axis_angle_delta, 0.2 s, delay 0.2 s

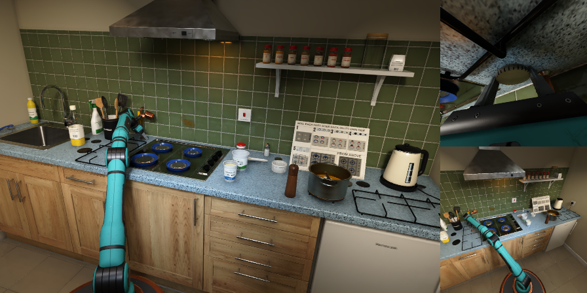R 863 715 16, 54 -10 -84, 17 98 0, 66. Base. Camera -440 -897 720, 77 53 -36, 58 -81 3

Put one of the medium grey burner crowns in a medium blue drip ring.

position: -0.6 -1.2 3.1; rotation: 0.78 -0.63 0.05 0.1; gripper: 5.7
